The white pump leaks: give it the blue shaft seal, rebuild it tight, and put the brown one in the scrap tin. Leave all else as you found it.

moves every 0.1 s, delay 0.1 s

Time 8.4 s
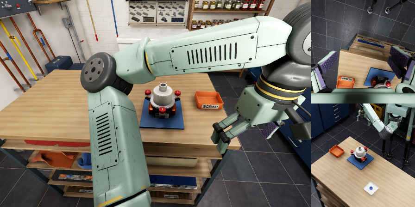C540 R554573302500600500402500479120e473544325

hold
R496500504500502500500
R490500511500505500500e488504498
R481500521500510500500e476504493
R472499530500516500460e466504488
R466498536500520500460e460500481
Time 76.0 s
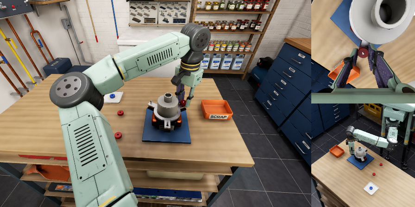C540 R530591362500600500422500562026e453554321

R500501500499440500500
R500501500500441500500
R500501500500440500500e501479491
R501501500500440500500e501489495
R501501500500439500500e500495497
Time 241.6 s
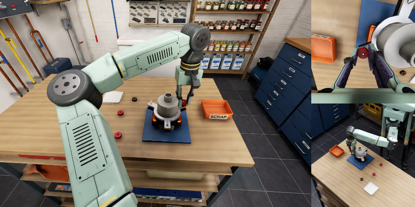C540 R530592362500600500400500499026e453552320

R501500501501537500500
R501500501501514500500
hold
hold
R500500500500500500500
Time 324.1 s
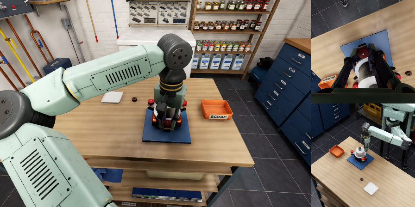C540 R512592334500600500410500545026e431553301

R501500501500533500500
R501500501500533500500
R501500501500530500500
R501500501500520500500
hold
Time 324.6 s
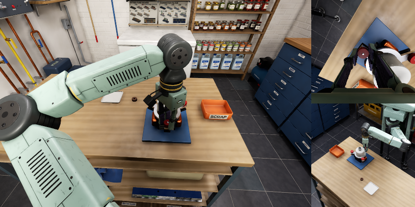C540 R512592334500600500447500585025e431557303

hold
hold
R501500502500495500510
R502500502500486500506
R502500502500467500500e499480490
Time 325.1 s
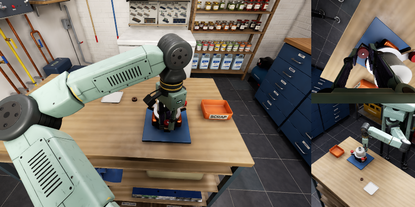C540 R512592334500600500444500583028e431557303

R500500500500450500500
R499499499500442500500
R500500500500443500485
R500500501500461500500
R500500500500486499500e499499498
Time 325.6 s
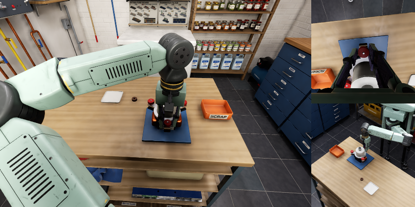C540 R512592335499600500400499508027e432544297

R501500499500519499500
R501500499500546500500
R501500499500558500500
R501499499500558500500
R500499499500536500500
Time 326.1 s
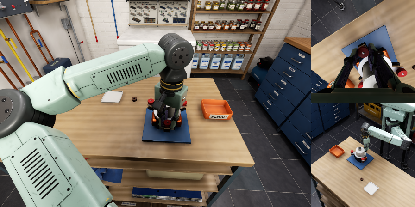C540 R512592334500600500421499561026e431552301

R500499500500514500500
hold
hold
R500499500500501500510
R500499500500501500506
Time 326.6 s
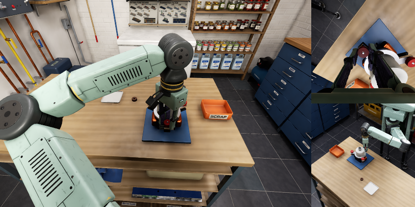C540 R512592334500600500436499576026e431557304

hold
hold
R500499500
R500491500
R500481500
R498467502500497500500
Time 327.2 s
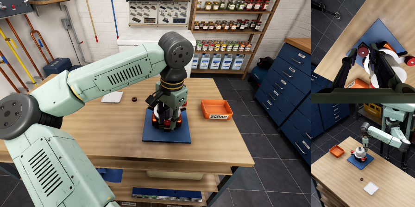C540 R512590334500600500436499577032e432556304

R496457506500492500510e507473495
R491453514500486500500e508470493
R486455523500482500500e509472493
R479469534499479500500e507481495
R474484543500478500500
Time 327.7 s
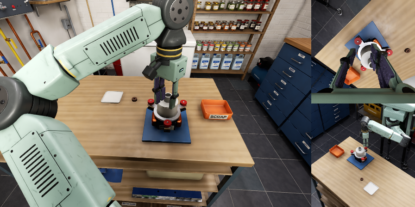C540 R508569340500600500423500564042e435544301

R471500546500478500500
R470510547501478501500
R471518546501478501500
R472523545501478500500
R473527542501478500500
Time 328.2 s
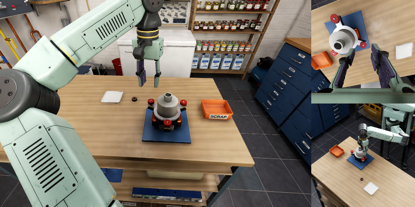C540 R494568364500600499404500529042e438543303

R474531541501478501500
R475533539501478501500
R476536539501478501500
R477540536501479501500
R480541532501481500500
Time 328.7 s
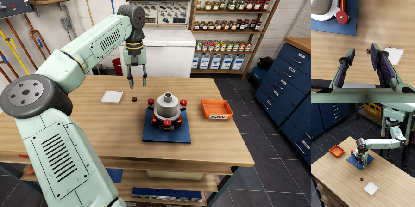C540 R480584385500600499401500489042e440550309

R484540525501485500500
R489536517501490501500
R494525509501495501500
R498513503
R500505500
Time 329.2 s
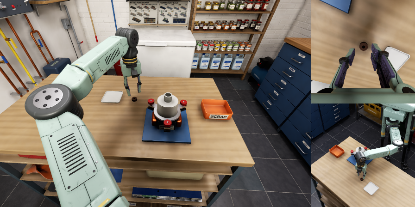C540 R473602396500600500406500466042e441558314

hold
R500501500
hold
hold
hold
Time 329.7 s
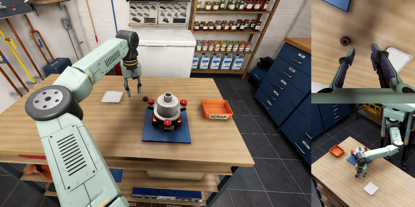C540 R473603396500600500406500466042e441559314

R507502500
R515503501
R524507502500501500500
R528510502
R523512501500501500500
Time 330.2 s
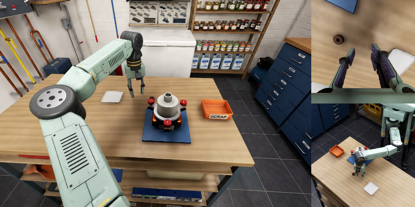C540 R479605397500600500406500467042e443560315

R515512500500501500500
R507511500500501500500
R502511500
R500510500
R499510500500500500474
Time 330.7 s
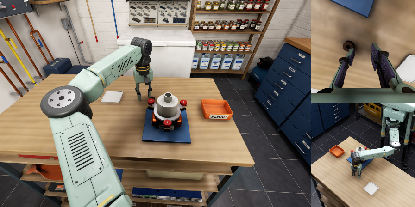C540 R486611397500600500405500468042e445562318

R499511500499499500500
R498511500499498501500
hold
hold
R498511498498500502500
